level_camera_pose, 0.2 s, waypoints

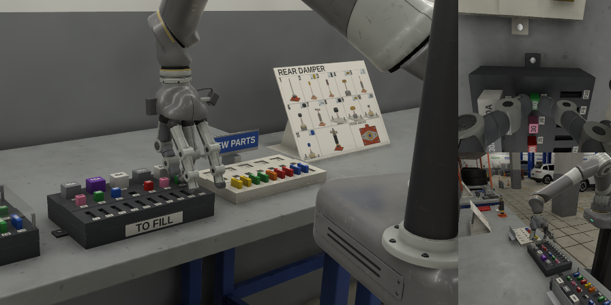R -84 384 1120, 5 100 -7, 62 -9 -78, 4, tips 0 -15 174, 30 95 176, 0 13 177, -30 95 176. Camera 1317, 1 29 96, 100 -4 0
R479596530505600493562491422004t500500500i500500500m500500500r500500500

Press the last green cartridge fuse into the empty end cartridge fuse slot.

R479595530505600493562491422000t500524487m500461476r500501500
